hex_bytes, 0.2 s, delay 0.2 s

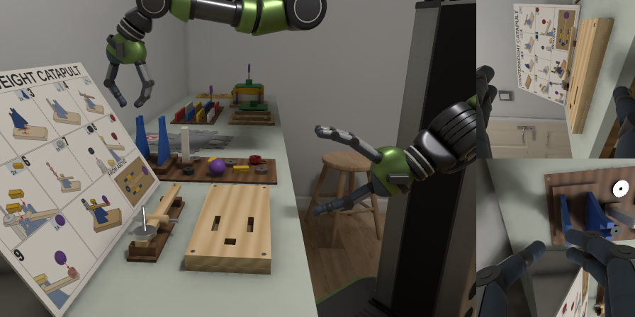R -256 137 863, 0 100 0, 100 0 -6, 22, tips 0 -20 146, 12 19 147, -12 19 147. L 151 221 597, -100 4 7, 4 100 0, 126, tips 0 75 145, 12 -74 147, -12 -74 147. Base. Camera 1069, 0 31 95, 100 0 0

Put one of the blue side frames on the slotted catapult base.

808808802800800800D31800800800800800800800800800800800800800800800000800800800800800800800800800800800800
